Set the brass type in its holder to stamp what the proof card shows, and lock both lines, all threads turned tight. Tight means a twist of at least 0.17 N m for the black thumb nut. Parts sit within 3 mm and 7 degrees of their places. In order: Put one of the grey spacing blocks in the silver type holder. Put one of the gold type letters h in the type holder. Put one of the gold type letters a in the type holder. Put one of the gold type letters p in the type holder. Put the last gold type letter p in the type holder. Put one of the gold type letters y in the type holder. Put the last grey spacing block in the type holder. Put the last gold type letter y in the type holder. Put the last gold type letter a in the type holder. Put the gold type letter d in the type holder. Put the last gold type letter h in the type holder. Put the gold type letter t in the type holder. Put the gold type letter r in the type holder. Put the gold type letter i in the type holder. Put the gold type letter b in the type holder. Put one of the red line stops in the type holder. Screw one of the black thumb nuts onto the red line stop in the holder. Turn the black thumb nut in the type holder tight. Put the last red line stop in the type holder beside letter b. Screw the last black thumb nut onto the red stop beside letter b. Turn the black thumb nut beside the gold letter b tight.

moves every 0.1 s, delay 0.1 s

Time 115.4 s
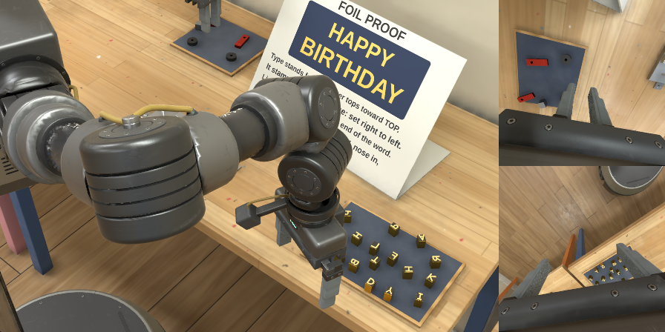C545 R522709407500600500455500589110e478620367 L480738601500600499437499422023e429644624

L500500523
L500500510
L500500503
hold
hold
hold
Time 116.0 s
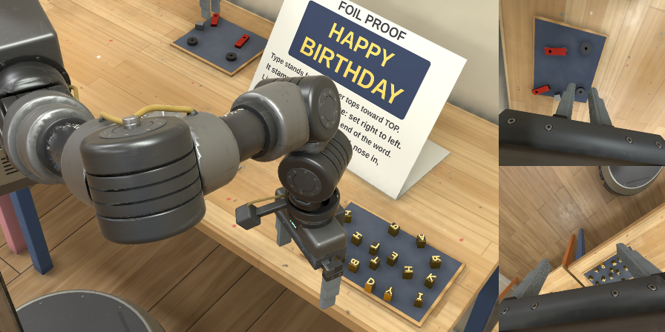C545 R522709407500600500455500589110e478620367 L480738612500600500437500422023e426644627

R500501500501501500500
R499502500502501500500
R499503499504502501500
R499505499505503501500
R499507499507504501500e494513488
R499509500509505501500e493516487
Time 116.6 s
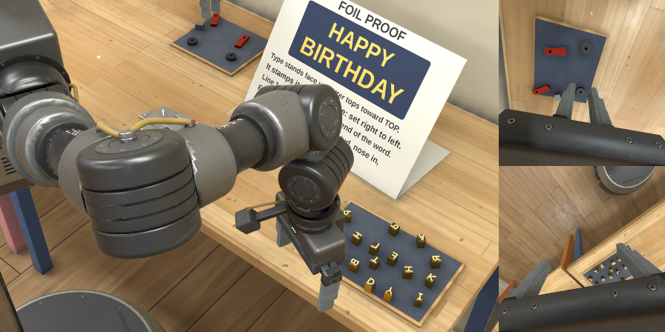C545 R522710407499600505457495590110e477623365 L480738612500600500437500422023e426644627

R499511502511505502500
R499513505512505503500
R499515508514505503500
R500517512515504503500
R501518517517503503500e498538486
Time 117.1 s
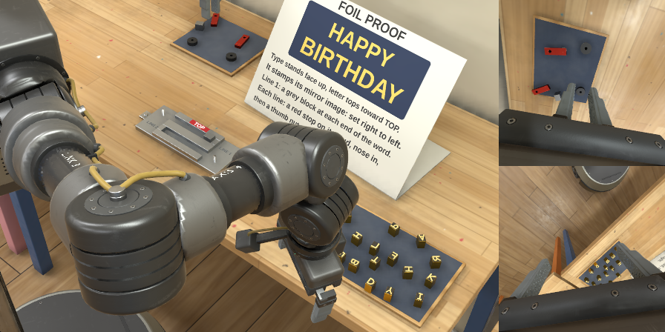C545 R521716408496597523465477591110e474634357 L480738612500600500437500422023e426644627

R502519522517503504500e502541489
R504519529518502504500e505545491
R505518535518500505500e511545496
R506516540519498505500e515545501
R506514546519496504500e519544507
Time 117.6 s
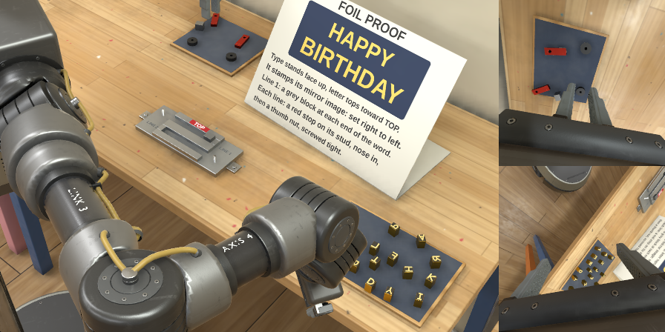C545 R522725420491586551471449581110e475655352 L480738612500600500437500422023e426644627

R507510551518495503500e523541512
R507506557517493503500e529537517
R506504560516491503500e531533524
R506498564515489502500e538526530
R504495564513488502500e538519534
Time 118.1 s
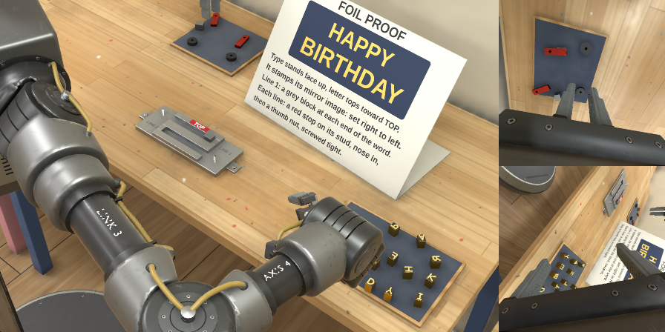C545 R526730446480566573468425559110e488675359 L480738612500600500437500422023e426644627

R503491563510487500500e539510538
R501489559507486499500e538501541
R501490554503487498500e537494543
R501493547499488496500e535488543
R502498538494489495500e531480543
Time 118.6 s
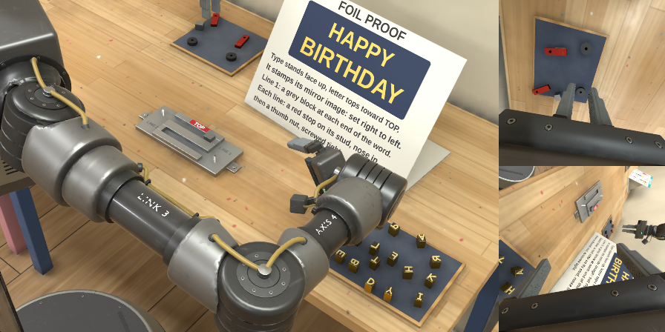C545 R527726476462554575458418538110e507679378 L480738612500600500437500422023e426644626

R503503527489491493500e527473539
R507506516484493491500e521468538 Le500497499
R511509504481495489500e517466533
R516508495479497488500e513463531
R520507486478499487500e508461530
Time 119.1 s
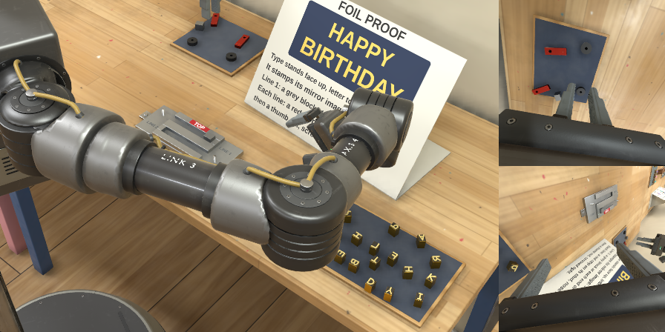C545 R530728488460572556442432546110e519666398 L480738612500600500437500422023e426643626

R523502480478500486500e505462527
R525498476479500486500e502464523
R525493475480500486500e500465521
R525489474482501487500e498467519
R524487474484502487500e496469516
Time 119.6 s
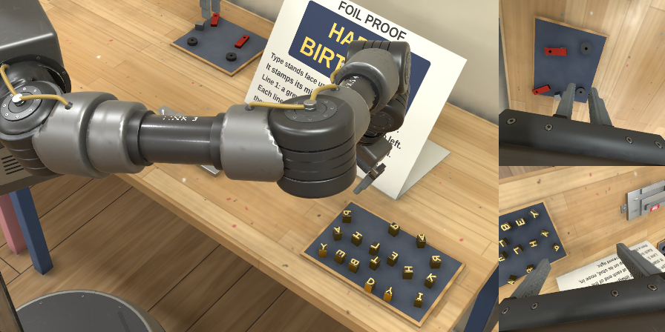C545 R541729478478594526430466563110e521648410 L480738612500600500437500422023e426643626

R522487476486502489500e496475513
R518486479488502491500e496479511
R514487483490501493500e496483509
R511490487493501494500e497487508
R507493491495501496500
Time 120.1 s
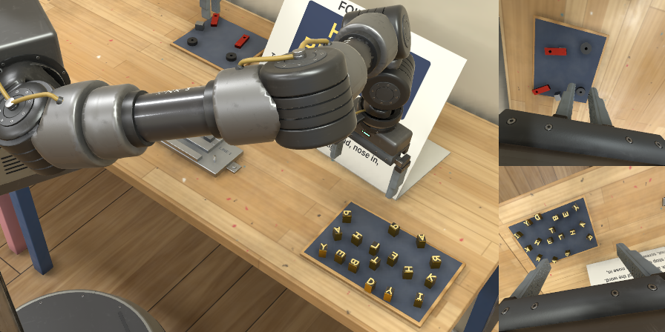C545 R551722467496600504429494570110e519636416 L480738612500600500437500422023e426643626

hold
R501499499
hold
hold
hold
R500509500500500500460
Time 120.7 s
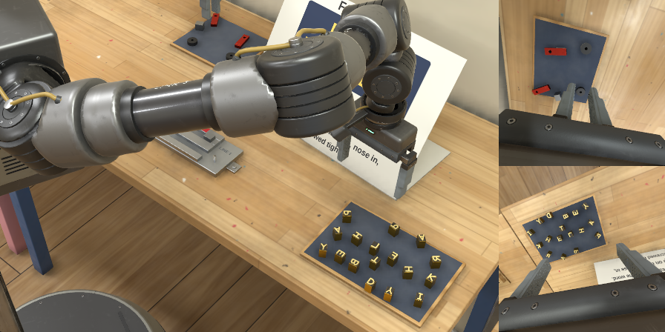C545 R553720465500600500429500571110e519633417 L480738612500600500437500422023e426643626

R500520500500500500460
R500541499500500500460
R500557499500500499460
R500564499500500500460
R500558500500500500460
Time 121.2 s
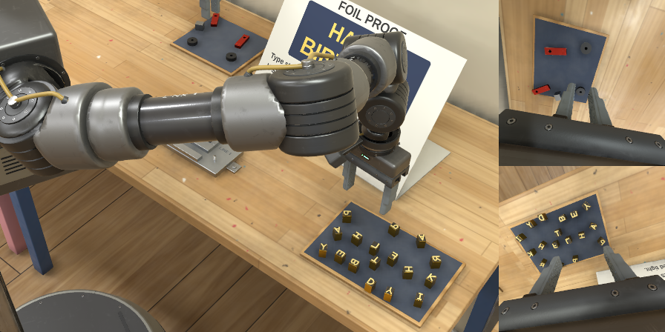C545 R553738465500600500429500571070e522642418 L480738612500600500437500422023e426643626

R500542500500499499460
R500527500500499499471
R500512500
hold
hold
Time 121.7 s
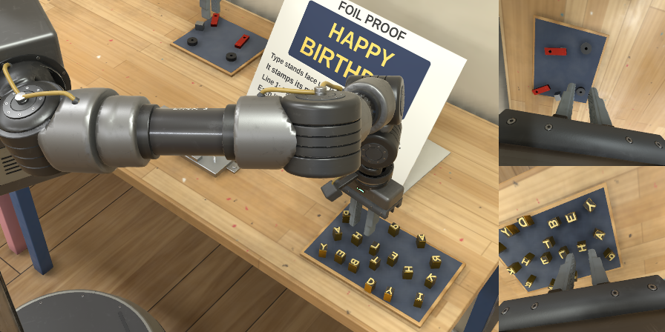C545 R553754465500600499429500570022e524654420 L480738612500600500437500422023e426643626

R498507500501501500500
R497513500
R497517499
R500515500
R500511500
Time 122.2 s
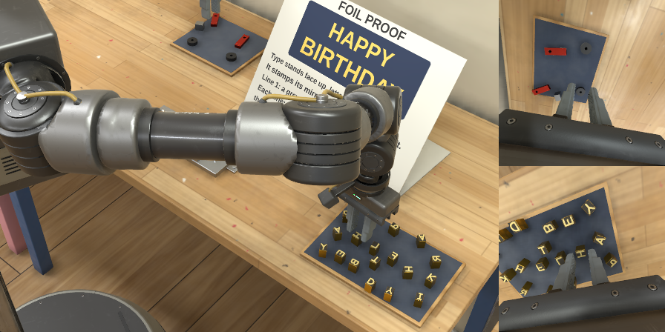C545 R553759465500600500429500571022e525657419 L480738612500600500437500422023e426643626

R500506500
R500502500
hold
hold
R500500500500500500477
hold
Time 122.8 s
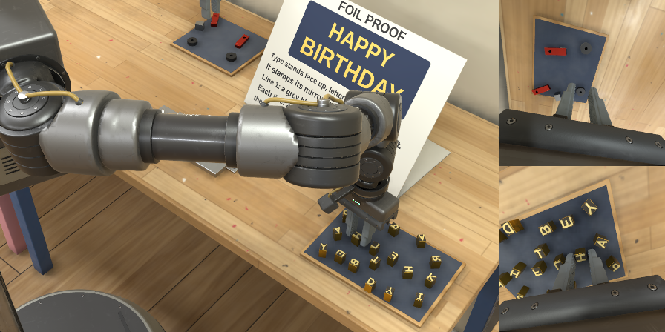C545 R553761465500600500429500571022e525659420 L480738612500600500437500422023e426643626

hold
hold
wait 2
R500490500
R499480501
R494473505500496500500
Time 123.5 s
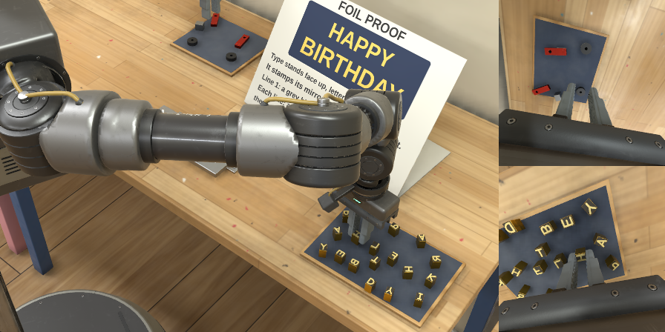C545 R553759465500600500429500571015e525659420 L480738612500600500437500422023e426643626

R486475512500491500500
R474481524499483500500
R462488535499476500500
R452493544499470501500e502489531
R448494550500467501500e502490538
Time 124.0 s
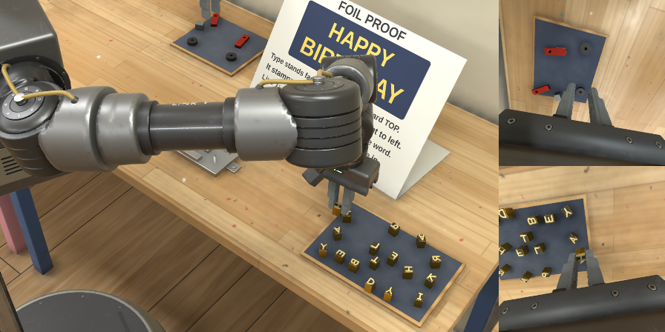C545 R541750475501600500414501550015e525652423 L480738612500600500437500422023e426643626

R446496551500466501500e500490546
R446497550500466500500
R446499549500466500500
R446500550500465501500
R446502550500465501500e488498561
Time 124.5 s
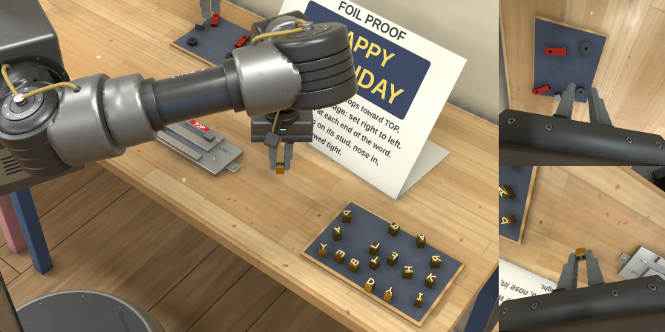C545 R514748500501600499400501494015e524648446 L480738612500600500437500422023e426643626

R445504551501465500500e483499564
R446505550501466500500
R446507549500466500500
R453507543500470500500
R461507536500475500500
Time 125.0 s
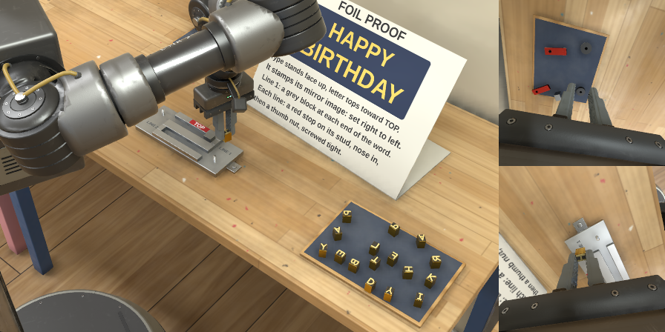C545 R488751525500600500421500439015e515649477 L480738612500600500437500422023e426643626

R472505525501482501500e480501531
R482504516501489500500e487499519
R493501507501495500500e494500508
hold
hold
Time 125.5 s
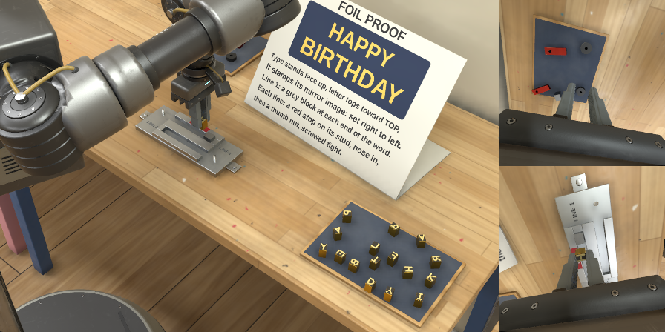C545 R477753534500600500437500422015e506650491 L480738612500600500437500422023e426643626

hold
hold
R499503499
R499507499
R499511499
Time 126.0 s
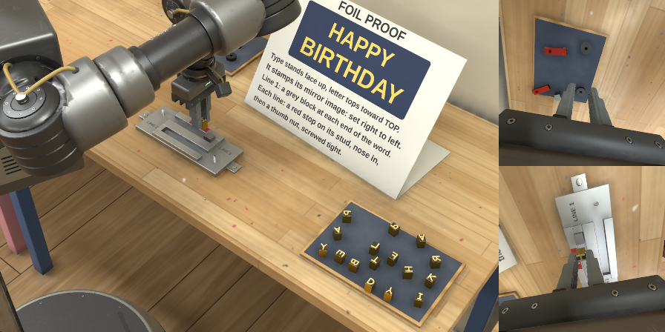C545 R477753534500600500437500422015e507650491 L480738612500600500437500422023e426643626

R500513499
R500513500
R500512500
R501508500
R501504499
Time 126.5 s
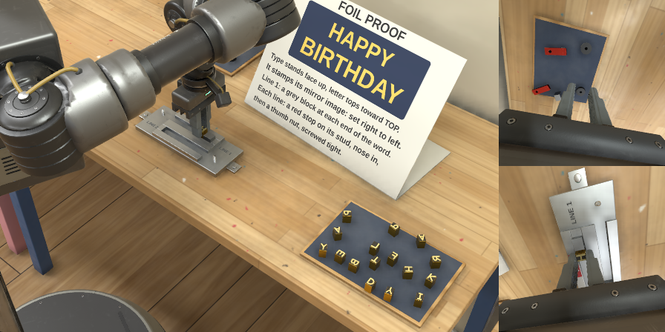C545 R477759534500600500437500422015e507655492 L480738612500600500437500422023e426643626

R502502498
hold
hold
R501500498499500500510
R501500498499500500508
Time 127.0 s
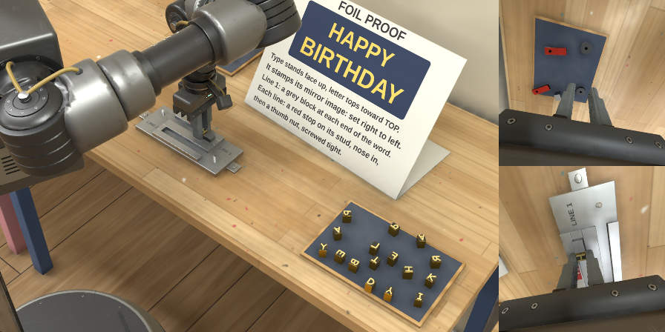C545 R478760534500600501437500422015e507656492 L480738612500600500437500422023e426643626

hold
R501500499
hold
hold
hold
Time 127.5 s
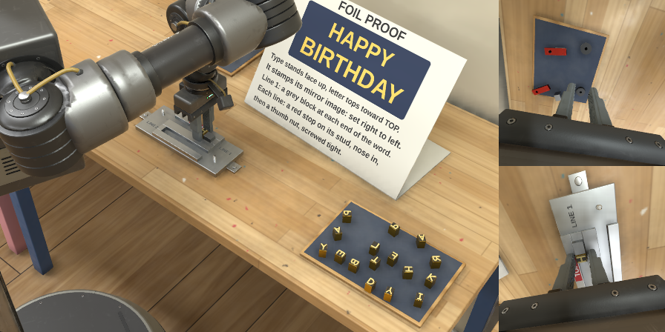C545 R478760533500600500437500422023e507656492 L480738612500600500437500422023e426643626

hold
hold
R500490500
R500481499
R505474495500498500500
R511476488500496500500
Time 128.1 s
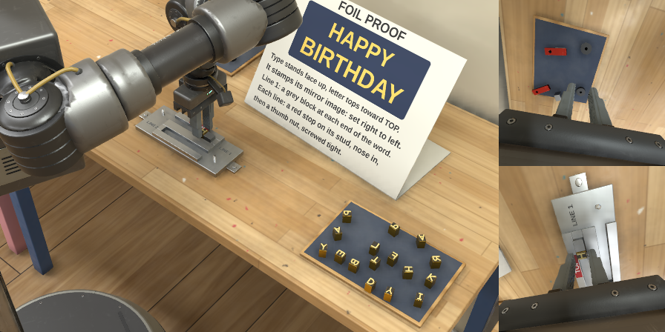C545 R478757533500600500437500422023e507654491 L480738612500600500437500422023e426643626

R523483476500491500500
R534491466500487500500e519485462
R543496458500484500500e522487453
R546497454500483500500e521489448
R548498451500482500500e520492444
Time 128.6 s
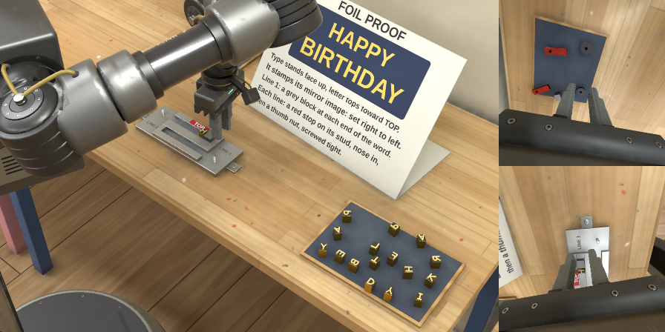C545 R490749521500600500451500413023e515645476 L480738612500600500437500422023e426643626

R547499452500482500500
R547501452500482500500
R548503452500482500500e512507442
R548504452499482500500e510514442
R548506451499482499500e507517444
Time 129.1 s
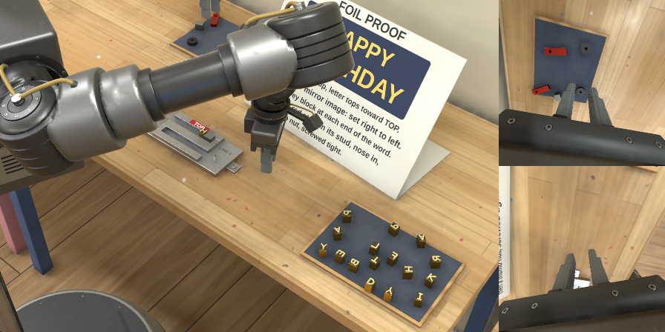C545 R514749498500600501480500402023e523644448 L480738612500600500437500422023e426643626

R547507451500482499500e503515449
R546508453500482500500e501517453
R541509458500484500500
R534508465500487499500
R524506476500490499500
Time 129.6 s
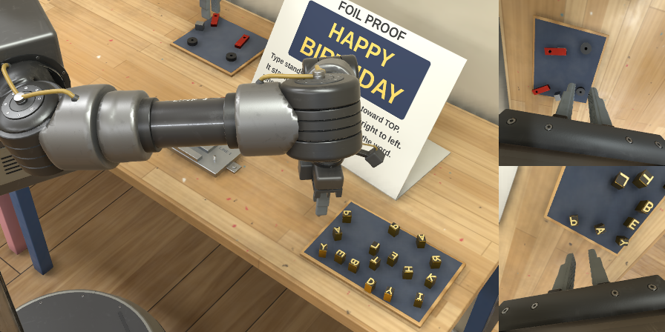C545 R537753474499600500509500400023e525652423 L480738612500600500437500422023e426643626

R515503485499494499500e499506490
R507501494499497500500
hold
R500500500
hold
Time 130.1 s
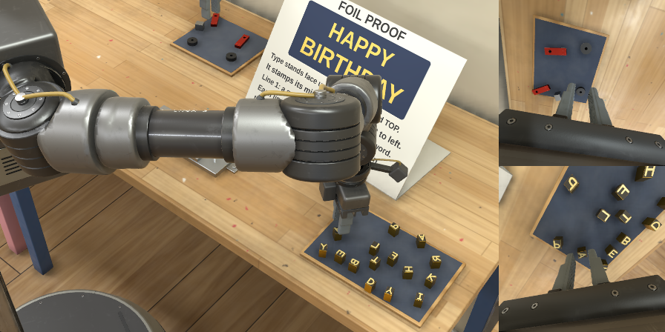C545 R544755467500600500519500402023e524654419 L480738612500600500437500422023e426643626

hold
R500504500
R499509500
R499513500
R500514500
R501511501
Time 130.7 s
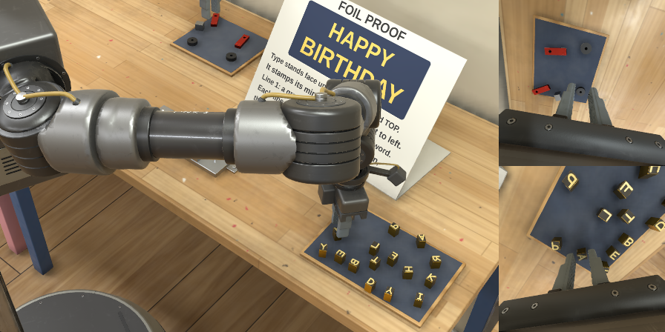C545 R544758467499600499519500402023e525656419 L480738612500600500437500422023e426643626

R500507500
hold
hold
hold
R500499500501500500477
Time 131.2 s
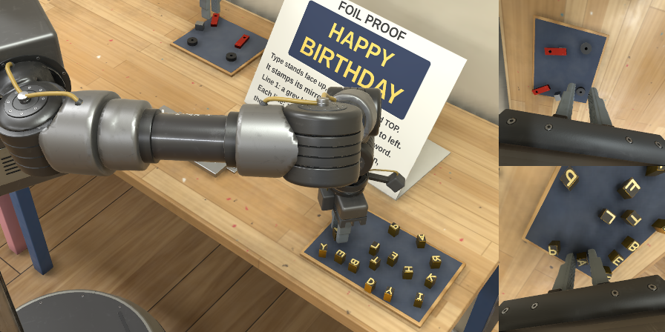C545 R544761467500600500519500402023e525658420 L480738612500600500437500422023e426643626

hold
hold
hold
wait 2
R499490500
R499481501500499500500
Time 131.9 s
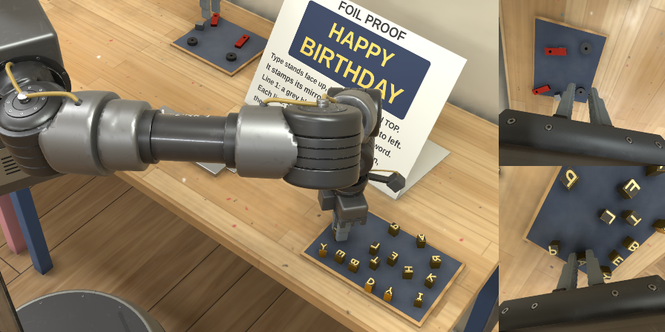C545 R544761467500600500519500402015e525658419 L480738612500600500437500422023e426643626

R495474506500495499500
R488475512499489500500
R475481524499478500500
R465489536500467500500e502487528
R456494544500459500500e502487539
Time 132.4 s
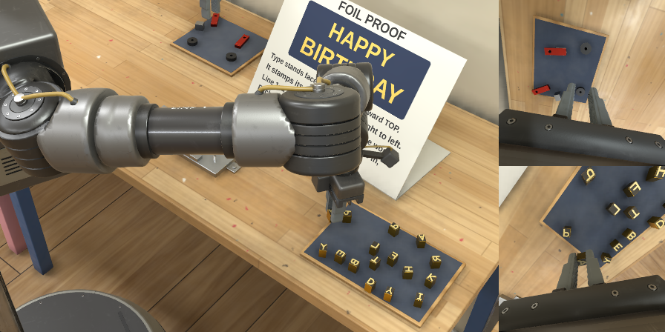C545 R539751472500600500534500406015e524652421 L480738612500600500437500422023e426643626

R452494548500455500500
R450496550500454501500
R449497551500453501500
R450499550500453500500
R450500549500453500500e488495562
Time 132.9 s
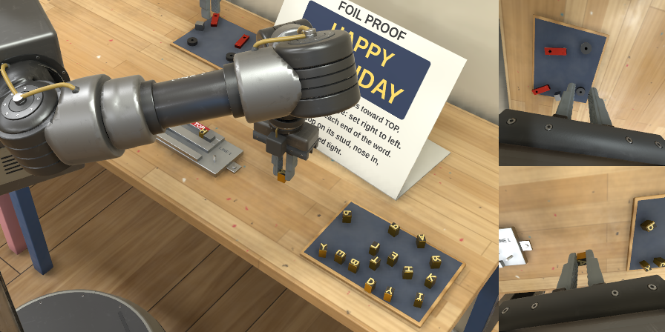C545 R516748495500600500589500455015e524647444 L480738612500600500437500422023e426643626

R450502549500454500500e483496564
R450504550500454501500e479498564
R450505549500454501500
R451506548500454500500
R457507543501459500500
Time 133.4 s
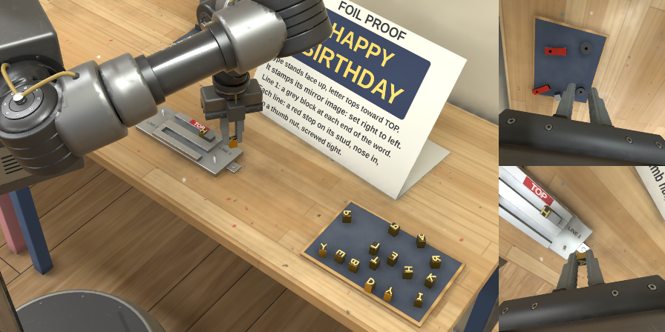C545 R491750520500600499594500533015e515646475 L480738612500600500437500422023e426643626

R464507536501466500500
R474505526500476500500
R483503516500484500500
R492501507
hold
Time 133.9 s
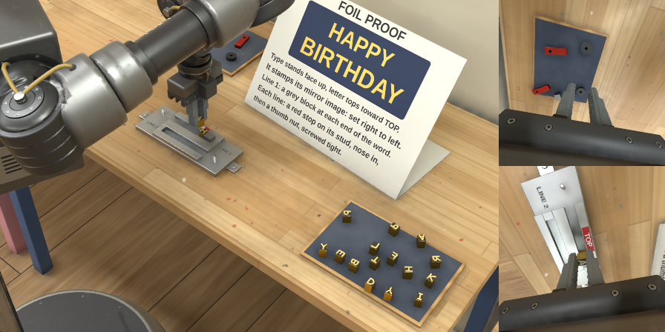C545 R475753536501600499565500576015e504648494 L480738612500600500437500422023e426643626

R500500500
hold
hold
R501503500
R501506499
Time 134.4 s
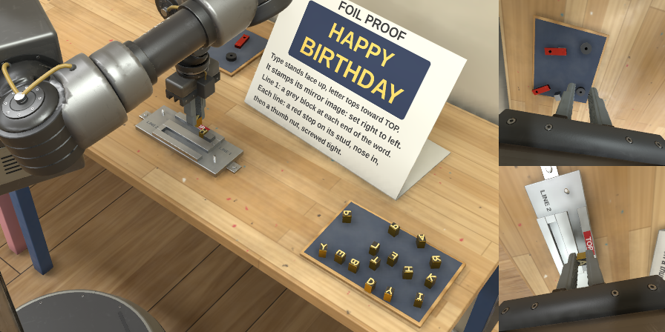C545 R475753536500600500563500578015e503648495 L480738612500600500437500422023e426643626

R501510499
R500512499
R500513500
R500512500
R501508499
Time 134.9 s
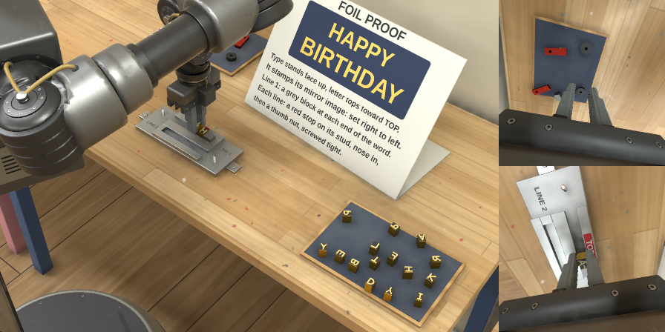C545 R475758536500600500563500577015e504652496 L480738612500600500437500422023e426643626

R501505499
R502502498
hold
R501500499
hold
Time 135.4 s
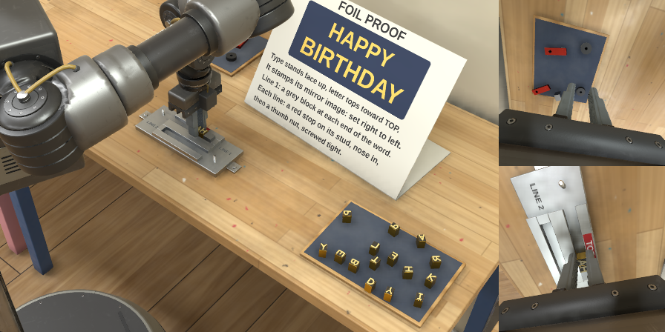C545 R475760536500600500563500578015e504654496 L480738612500600500437500422023e426643626

hold
R501500499500500500510
R501500499500500500508
hold
hold
hold
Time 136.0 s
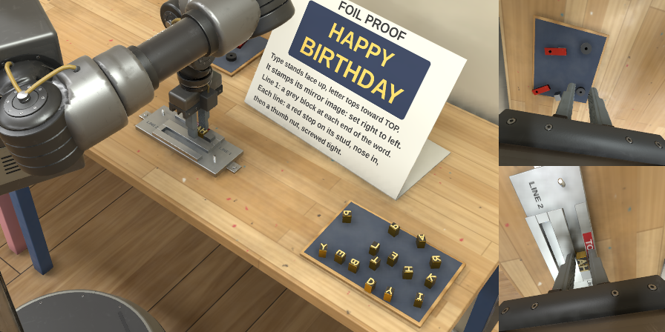C545 R476760535500600500563500577023e504654495 L480738612500600500437500422023e426643626

hold
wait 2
R500490500
R500481499
R505474495500502500500
R512476489500505500500e507477483
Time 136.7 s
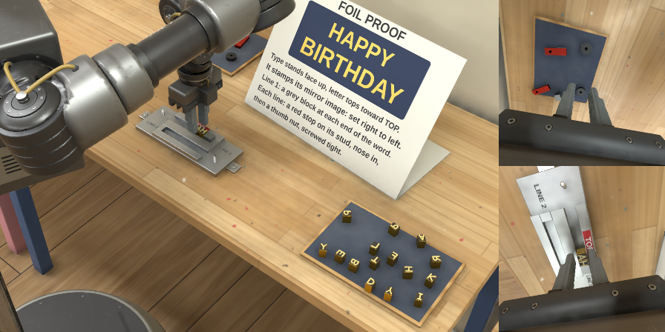C545 R476756535500600500563500578023e504651495 L480738612500600500437500422023e426643626

R526483479500510500500
R537491470500514500500
R547495462500517500500
R551497458500519501500
R553498456500520501500
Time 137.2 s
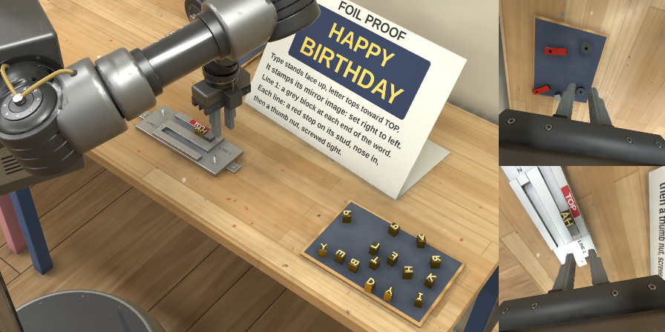C545 R492749522500600500578499562023e512644480 L480738612500600500437500422023e426643626

R552500457500520500500
R552501457499520499500e515499450
R552503457499520500500e512500451
R552504457500519500500
R553506457500519500500e510515449
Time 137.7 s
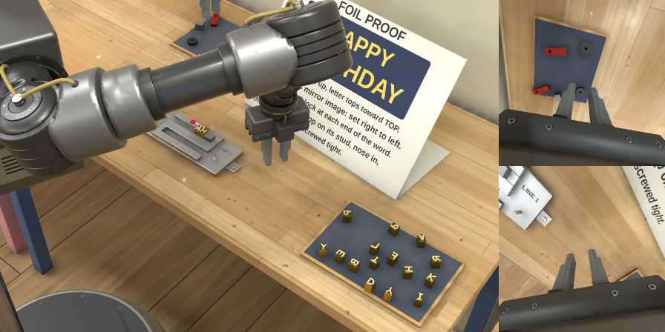C545 R518750501500600500595500532023e522644453 L480738612500600500437500422023e426643626

R553507456500520499500e507517455
R551509458500520500500e504515462
R546508463500518499500e502512472
R538508469500514499500e502515477
R526506478500510499500e501512483
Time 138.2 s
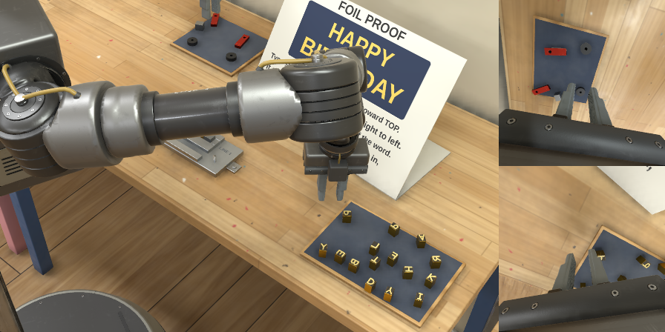C545 R542753481500600500600500501023e525651433 L480738612500600500437500422023e426643626

R516504486499507500500e501511491
R508502494
hold
R500500500
hold
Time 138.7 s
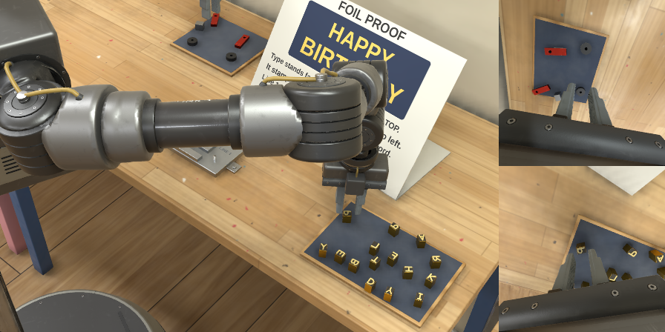C545 R548755476500600500600500493023e526655428 L480738612500600500437500422023e426643626

hold
R500504499
R499509499
R499513499
R500514500
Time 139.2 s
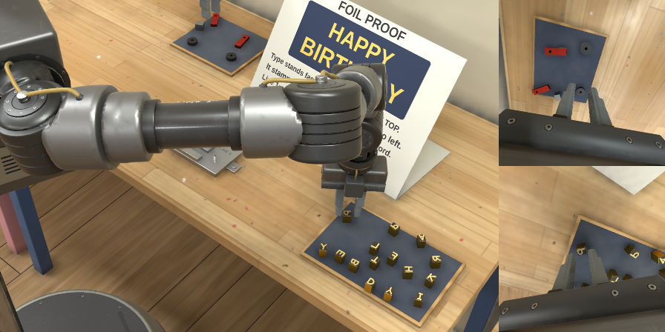C545 R548757476500600500600500493023e526656428 L480738612500600500437500422023e426643626

R500510500
R500506500
R500502500
hold
hold
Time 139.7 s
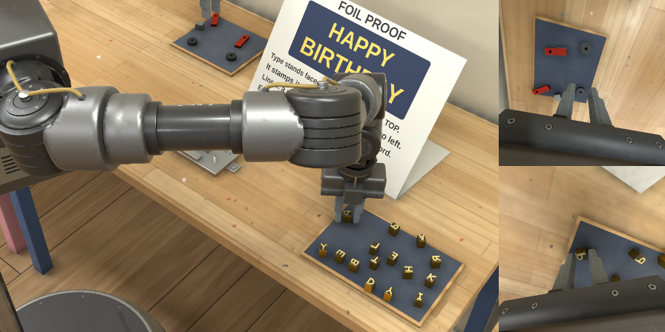C545 R548761476500600500600500493023e526659429 L480738612500600500437500422023e426643626

R500500500501501500477
hold
R499500500500500500500
hold
hold
R500500500
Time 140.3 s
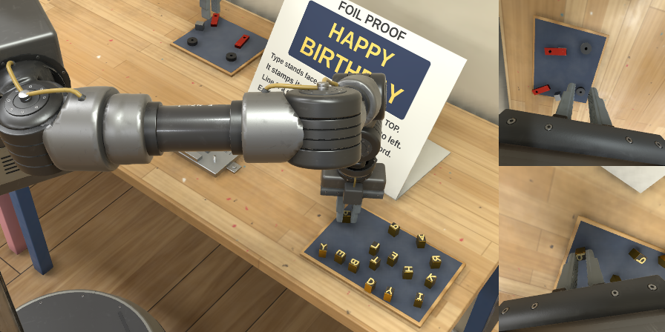C545 R548761476500600500600500492015e526659429 L480738612500600500437500422023e426643626

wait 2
R500490500
R499481501500501500500
R494474505500505499500
R486475510500511500500
R474481522500521500500
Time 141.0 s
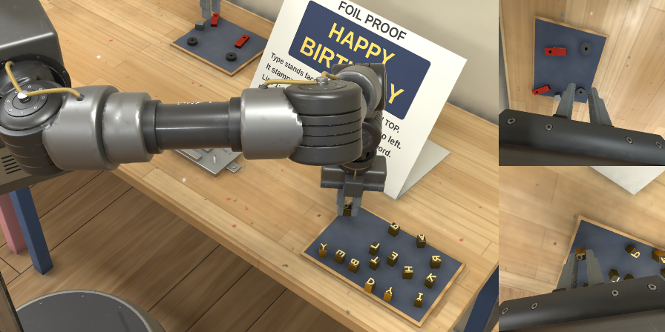C545 R548755477500600500599500490015e526656428 L480738612500600500437500422023e426643626

R462488532500531500500
R452493540500539500500e501500528
R447495543500543501500e500501536
R444496545500546501500e499503542
R444497546500546501500e496496548
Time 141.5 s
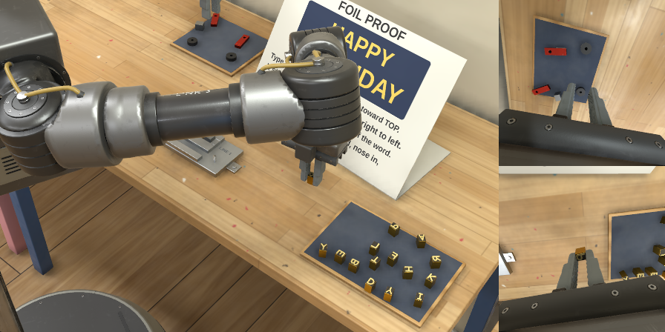C545 R529749492501600500581500441015e526654437 L480738612500600500437500422023e426643626

R445499545500546500500e493497553
R445500545500546500500e490501555
R444503545500545500500e486501557
R445504545501545500500e480500560
R445505545501546500500e477504559
